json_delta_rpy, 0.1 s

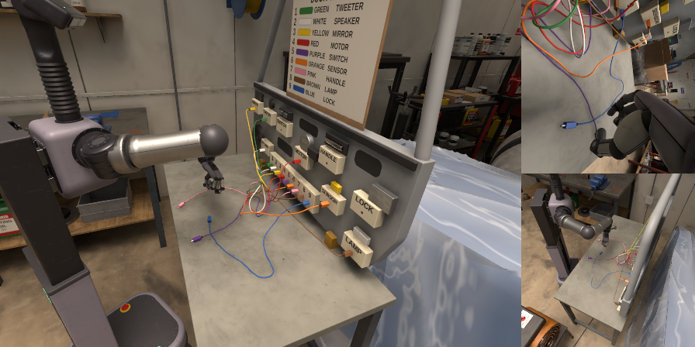R 375 -209 121, -33 6 -94, 6 -100 -8, 15, tips 14 20 90, 14 59 92, 5 37 63, -8 34 56. Base. Camera -179 -885 673, 69 55 -48, 63 -77 3

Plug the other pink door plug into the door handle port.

{"arm": {"position": {"x": -4.6, "y": 18.1, "z": -5.2}, "rotation": {"roll": -0.8, "pitch": 2.8, "yaw": 1.8}}}
